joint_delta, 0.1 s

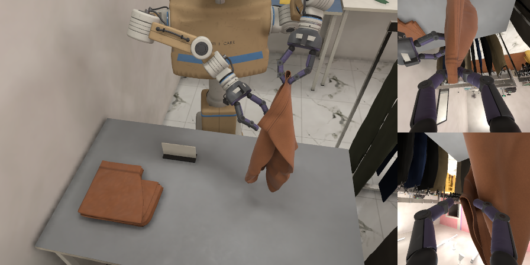R joints 119 1 -110 92 -31 -19 51, 513 114 455, 63 59 -50, -69 72 0, 38, tips 0 -28 146, 0 27 147. L joints 152 28 -118 91 -62 31 45, 483 198 592, 52 -24 -82, 42 91 0, 0, tips 0 -7 142, 0 -24 145. Torso joints 628. Base. Camera 1207 -50 1177, -67 -3 -74, -1 100 -4

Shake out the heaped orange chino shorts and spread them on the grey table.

R500500500500500500500501t500500500i500500500 L501500500499500501500499t500483488i500533485 B500500500
